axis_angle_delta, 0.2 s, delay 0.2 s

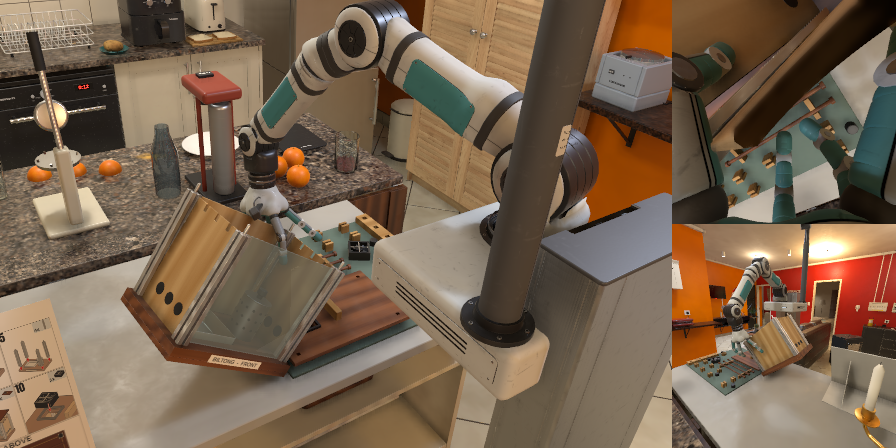R 607 165 147, -22 5 -97, 97 -1 -22, 69, tips 0 -77 145, 113 -36 129, 15 20 147, -14 20 147, -112 -37 130. Base. Camera -429 679 935, 70 -47 -53, -53 -84 5

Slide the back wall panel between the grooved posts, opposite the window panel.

position: -1.0 -2.6 -3.3; rotation: -0.79 -0.35 0.51 3.0; gripper: 4.6; thumb: 0.0 2.1 0.2; index: -0.5 0.2 0.5; middle: -0.3 -0.5 -0.2; ring: 0.3 -0.4 -0.2; little: 0.3 0.1 0.3
